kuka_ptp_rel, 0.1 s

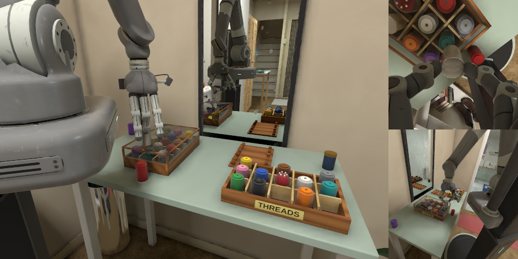R joints -82 14 -21 137 -2 37 129, 225 307 161, 0 -4 -100, 11 -99 4, 30, tips 0 -29 176, 30 104 172, 0 25 178, -30 98 175. Torso joints 787. Base. Camera 222 -392 375, 23 92 -32, 97 -24 -1

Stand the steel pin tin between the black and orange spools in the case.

PTP_REL {A1 3.18, A2 -0.03, A3 -0.82, A4 0.18, A5 0.20, A6 -0.20, A7 -4.07}
GRIP(15.1)
